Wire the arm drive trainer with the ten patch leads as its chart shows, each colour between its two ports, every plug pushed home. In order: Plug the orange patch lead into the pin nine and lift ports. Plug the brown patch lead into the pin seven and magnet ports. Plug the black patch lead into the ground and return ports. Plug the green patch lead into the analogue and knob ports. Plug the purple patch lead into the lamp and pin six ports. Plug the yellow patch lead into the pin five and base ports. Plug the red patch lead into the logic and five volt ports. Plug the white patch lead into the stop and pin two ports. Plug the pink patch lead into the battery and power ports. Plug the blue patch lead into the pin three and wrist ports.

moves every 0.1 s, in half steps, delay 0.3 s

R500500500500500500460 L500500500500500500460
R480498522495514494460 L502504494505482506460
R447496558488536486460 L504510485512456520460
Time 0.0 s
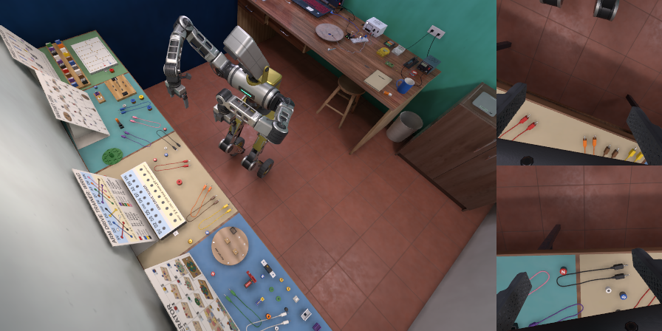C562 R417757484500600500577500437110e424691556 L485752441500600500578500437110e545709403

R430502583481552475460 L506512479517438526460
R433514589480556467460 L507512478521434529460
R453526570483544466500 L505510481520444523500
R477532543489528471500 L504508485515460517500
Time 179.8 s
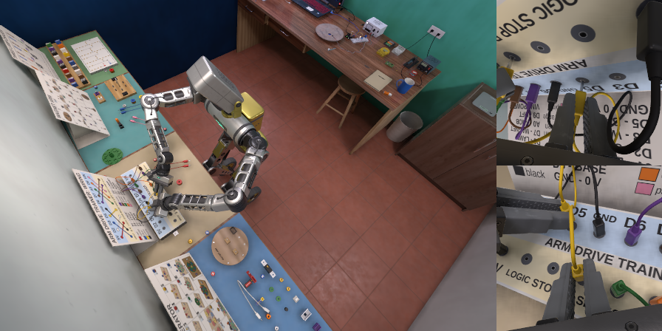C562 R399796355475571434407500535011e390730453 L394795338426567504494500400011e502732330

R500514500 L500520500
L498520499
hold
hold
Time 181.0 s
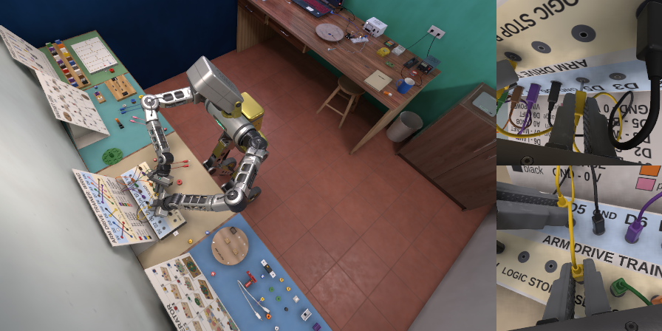C562 R399798355475571434406500535011e389731453 L395795338426567504494500400011e502732330

L498508499
L500510500
L501512498
hold
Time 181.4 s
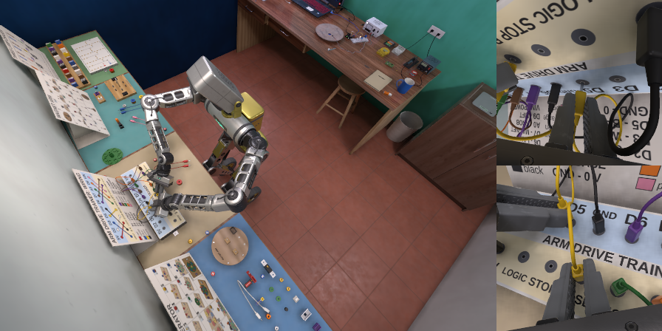C562 R399798355475571434406500535011e389731453 L395796338426567504494500400011e502732330

hold
hold
L499518497
R498504499 L497526496
L496526500499498502500
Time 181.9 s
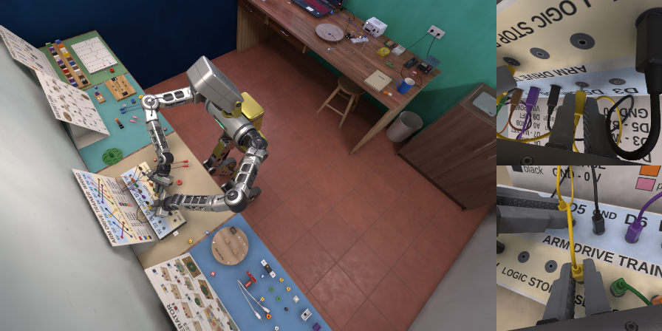C562 R399798355475571434406500535011e389731453 L395796338426567504494500400011e502733330

R498506499 L495528502499498502500e489504504
R501512498500500500500 L496528498501500498500e487500505
R502518496497500501500 L495522496501500494500
R497522496495500502500 L496522498499500488500
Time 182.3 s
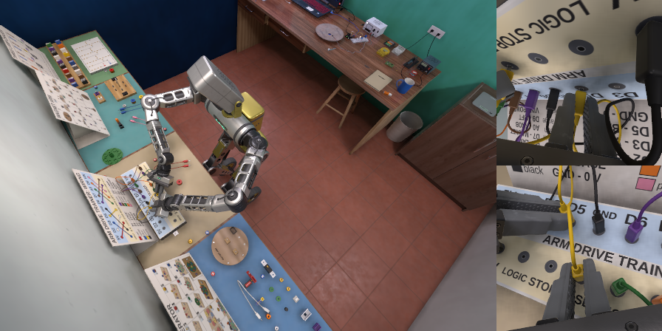C562 R399798355475571434407500535011e389731453 L395798338425566504495500400011e501734330

R495524496494500499500 L496520503499500488500
R496526494501500498500 L499512502
R499528493508500497500 L500502500501500498500
R496528494511500496500 L503500499
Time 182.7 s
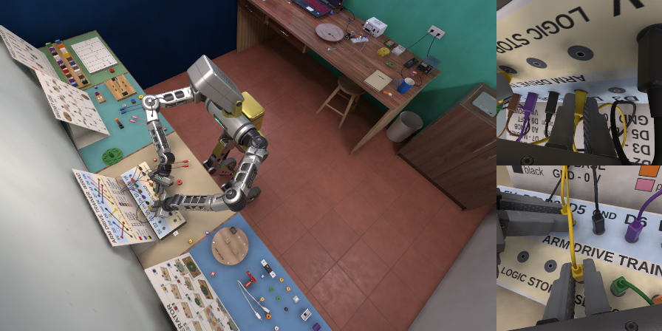C562 R399799355474568432407499536011e389734454 L394799338426568504495500400011e500732331

R495518497509500495500
R496508500
R497498501500502500500
R499496502
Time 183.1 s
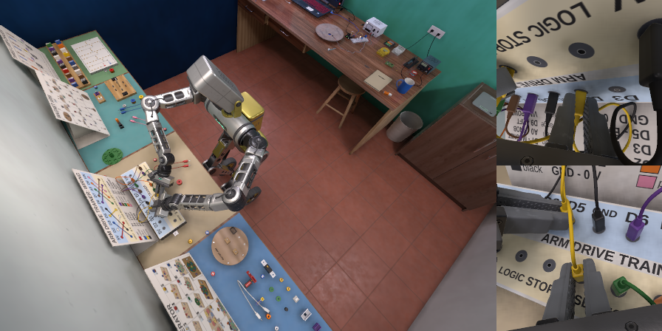C562 R399800355474570434407500536011e389732453 L394799338427568503495499400011e500732331

hold
hold
R500496500500500500517 L503500499501500498513
hold
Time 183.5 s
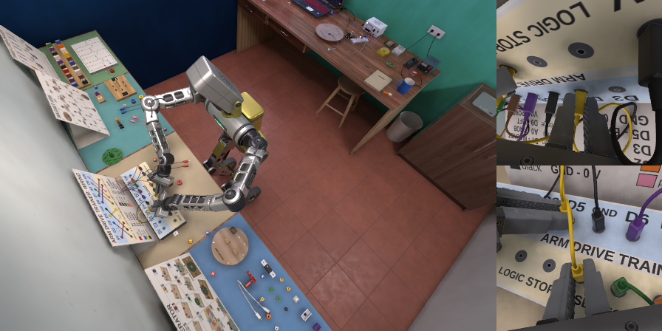C562 R399800355475571434407500536011e389732453 L394799338427568504495500400011e500732331

hold
hold
hold
hold
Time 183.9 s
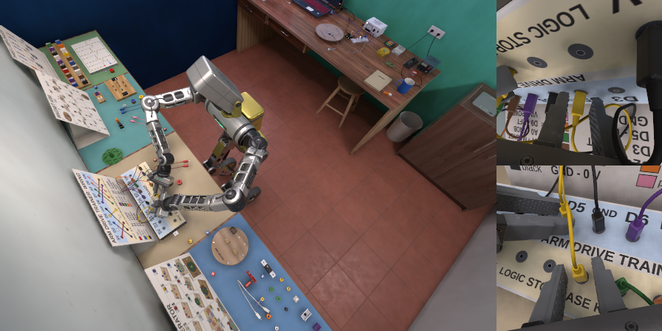C562 R399799355475571434407500536028e389732453 L395799338427568504495500400024e501732331

R509484522 L522486500
R524454561e484458546 L564460502
R534440586500506496500 L597444512
R531458591503520486500 L609450531
R517490575505536471500 L601466543513490500500
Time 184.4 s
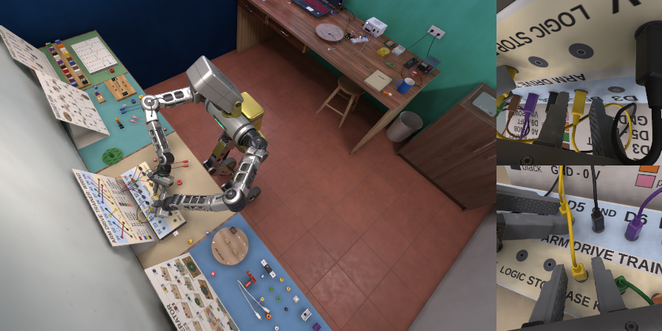C562 R400797358475571434407500536028e388728457 L398797338427569504495500400024e507729329

R499518553508550461500 L586472547535476497500e588500498
R490534539510558458500 L565474541549466495500e568502502
R484538537510562458500 L542478532556460494500e550506502
R487534536507564459500 L525480526560458496500e530508503
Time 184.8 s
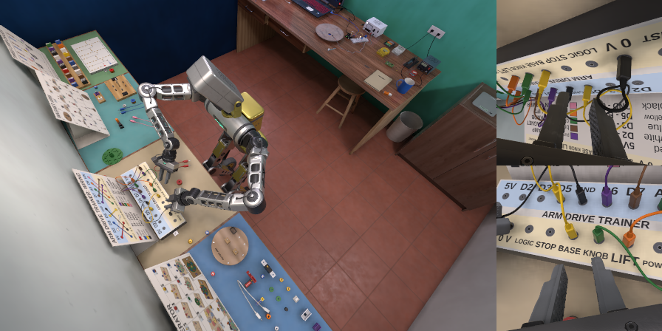C562 R405790375474576440416512552028e385725467 L420787345427568505500507400024e528726327

R491532536509566460500 L518480522560458496500
R496530536510566462500 L515480519558458495500
R498526537510566465500 L515480519559460493500
R498524535510566467500e498512504 L514480520560460492500
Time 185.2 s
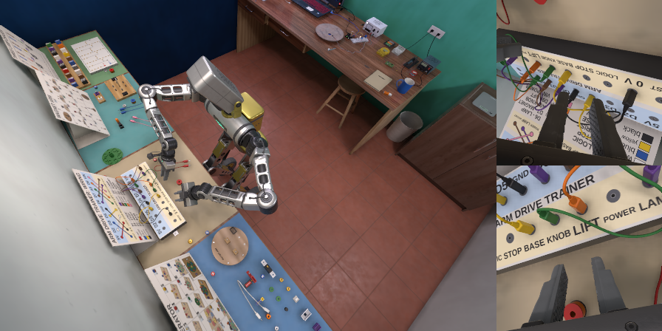C562 R402797383475587457454529584028e384730468 L428782351427567511528545415024e537728328

R501522534511568470500 L517480520560460492500
R505518536511568472500 L517480520559460489500
R507516535511568472500 L517480520559462489500
R510516534513570473500 L515480519559462489500
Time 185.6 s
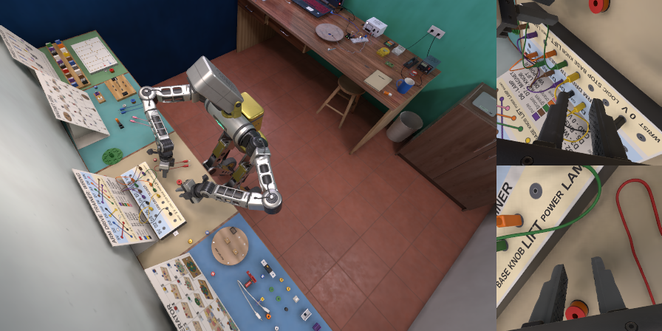C562 R402803391482595474507527596028e383734469 L431778355426565517552572454024e542729329

R512512530514570476500 L515480519560462487500
R515510529516570477500e500506500 L515480519561462485500e520496505
R515506528518570478500 L515478519559462484500
R516502526519570480500 L517480520560464483500
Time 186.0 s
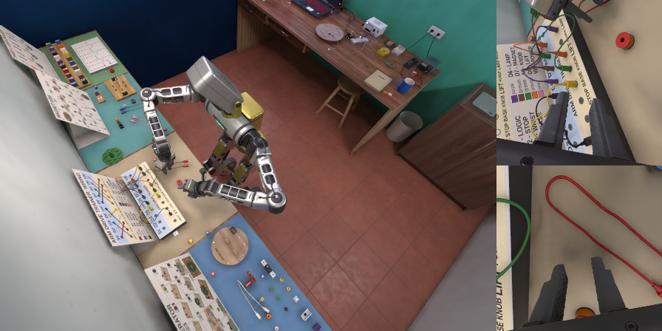C562 R404806398493599490558513580028e383737470 L435773359425562524564576504024e546730330

R521502526520570481500 L517480520560464483500
R522500524520570481500 L515480519560464483500
R521496521522570482500 L515480519559464480500
R522492518524568483500e500502500 L515478519559466480500
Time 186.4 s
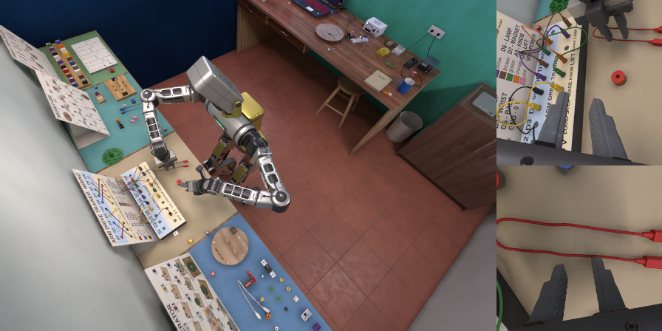C562 R407807403505600501588495547028e383738470 L438769363425560529565559547024e549730331

R524492514526568484500e500500500 L517478520561466481500
R525490512528568485500 L513484515547474485500
R524486510530568484500 L505494507524486492500
R523482507532568485500
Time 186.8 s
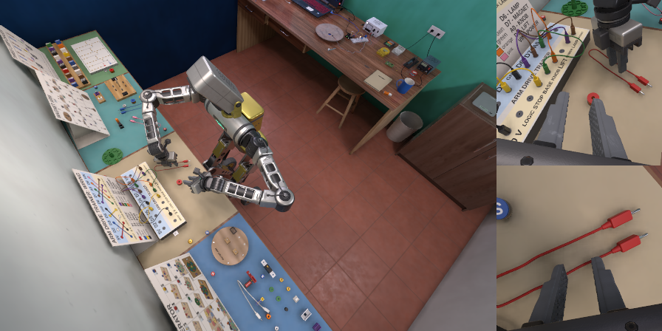C562 R412806407522597511598479496028e383740471 L441765367425556535554522581024e553731332

R524480505534566485500e500498500 L500500500
R526478502535564484500e499492502
R524476496537564485500
R523474494539562484500
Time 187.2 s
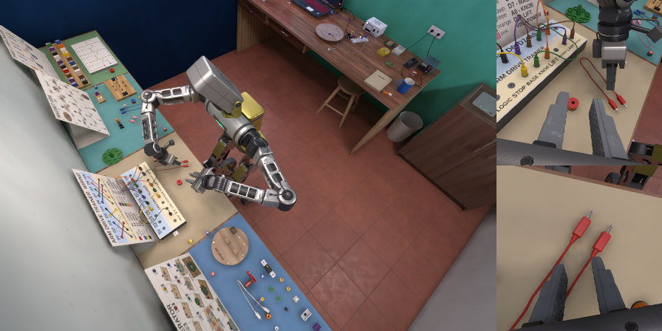C562 R417804410539591516580475445028e383741471 L443763369424554537544499590024e555731333

R521470493540562482500
R516478495531548486500
R508490497516524495500
R503498499
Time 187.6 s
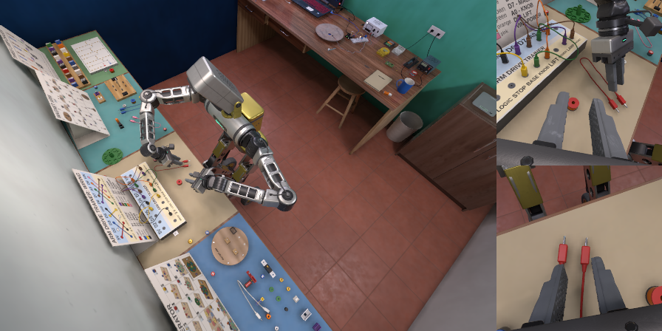C562 R423798409559579516537491408028e383740471 L443763369424553537544499590024e555732333

hold
hold
R504518500498498499496
R509534500
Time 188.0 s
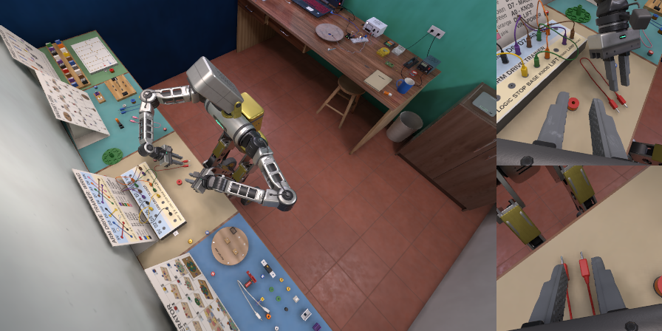C562 R424795408565575514521500402028e383740471 L443763369424553537544500590024e555732333

R511544501
R509542500
R509538500e504516493
R506532501500500500500e503510495
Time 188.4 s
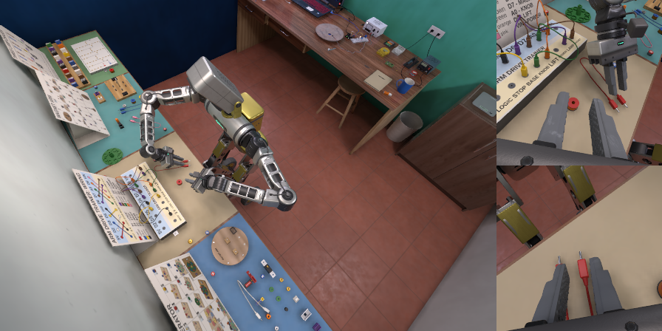C562 R426801408565574514522499402024e383744471 L443763369424554537544499590024e555732333

R506528501e503510495
R506528501e503512495
R504516500
R502506501
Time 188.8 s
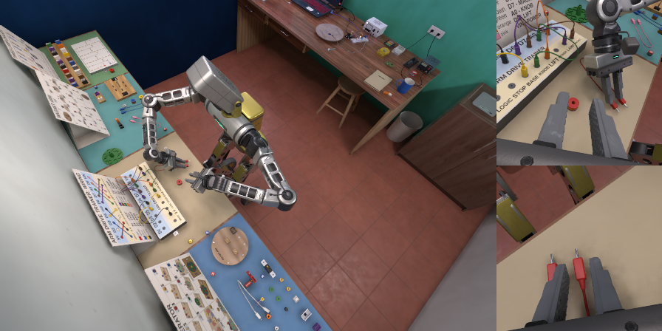C562 R427809409566574514522500402024e384747469 L443763369424554537544500590024e555731333

hold
hold
R500500500500500500476 L500500500500500500516
hold
hold
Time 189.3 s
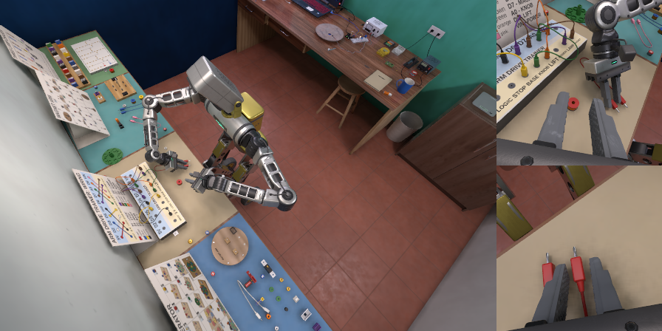C562 R428811409565574514522500402024e384748469 L443763369424554537544500590024e555731333

hold
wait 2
R500486500
R498464499
R498446499499504502500
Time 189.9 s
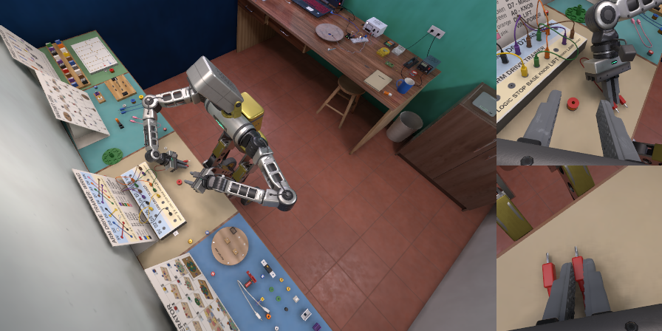C562 R428811409565574514522500402011e384748469 L443763369424554537544500590040e555731333

R499440497496508505500
R499438497495512506500
R499432497494514508500
R497418496493516510500e495448533
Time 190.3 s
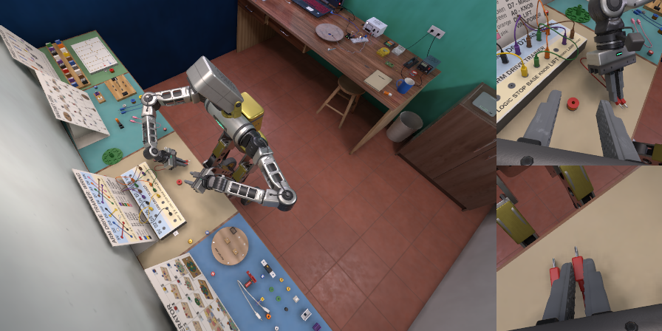C562 R427803409565575513520499402011e383744470 L443763369424554537544499590040e555731333

R498398495490518511500e498436530
R498386495490520511500e502434532
R496384494489522513500e506436534
R495384493487526514500e509436540
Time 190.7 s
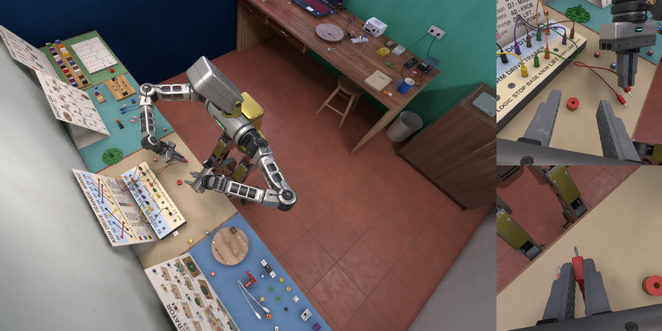C562 R427783407559580500508494400011e382732478 L443763369424554537544499590040e555731333

R496382494484528514500
R496382494484530514500
R495382493484530514500
R494382490484530514500
